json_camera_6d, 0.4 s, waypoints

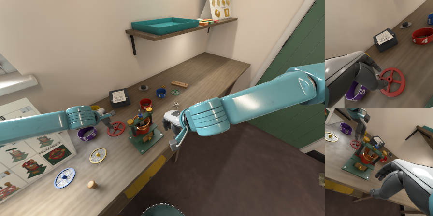R 36 97 432, 0 71 71, -48 -62 62, 38, tips 15 21 124, 23 73 126, 6 73 125. L -274 80 570, 18 61 77, 53 60 -60, 19, tips 15 -23 125, 15 -70 126, 7 -44 74. Base. Head 0 45. Camera 524, 0 -71 -71
{"right": {"position": [0.036, 0.097, 0.432], "rotation": [-0.879, 0.337, -0.336, -0.476, -0.621, 0.623], "gripper": 0.038, "thumb": [0.015, 0.021, 0.124], "index": [0.023, 0.073, 0.126], "middle": [0.006, 0.073, 0.125]}, "left": {"position": [-0.274, 0.080, 0.570], "rotation": [0.830, -0.515, 0.217, 0.529, 0.601, -0.599], "gripper": 0.019, "thumb": [0.015, -0.023, 0.125], "index": [0.015, -0.070, 0.126], "middle": [0.007, -0.044, 0.074]}, "base": [0.000, 0.000, 0.000], "head": [0.001, 0.785]}

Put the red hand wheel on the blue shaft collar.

{"right": {"position": [0.036, 0.097, 0.432], "rotation": [-0.880, 0.339, -0.334, -0.476, -0.620, 0.624], "gripper": 0.038, "thumb": [0.015, 0.021, 0.124], "index": [0.023, 0.073, 0.126], "middle": [0.006, 0.073, 0.125]}, "left": {"position": [-0.272, 0.086, 0.577], "rotation": [0.830, -0.513, 0.221, 0.529, 0.596, -0.604], "gripper": 0.019, "thumb": [0.015, -0.023, 0.125], "index": [0.015, -0.071, 0.126], "middle": [0.006, -0.044, 0.074]}, "base": [0.000, 0.000, 0.000], "head": [0.001, 0.785]}
